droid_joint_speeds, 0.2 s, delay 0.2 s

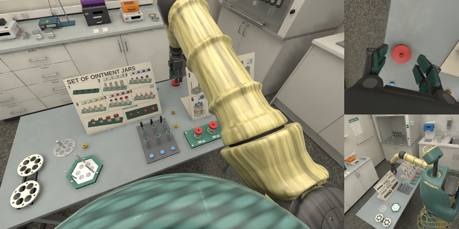R joints 112 -3 -20 68 26 -48 66, 920 -340 940, 0 -1 -100, -100 -2 0, 74. Torso joints 760. Base. Head -20 51. Camera 122 -26 1603, 59 -21 -78, -34 -94 0

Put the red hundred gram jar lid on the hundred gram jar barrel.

[-0.09, 0.01, 0.02, -0.03, 0.01, 0.06, 0.00, 0.34, 0.000, 0.000, 0.000, 0.00, 0.00, 0.00]
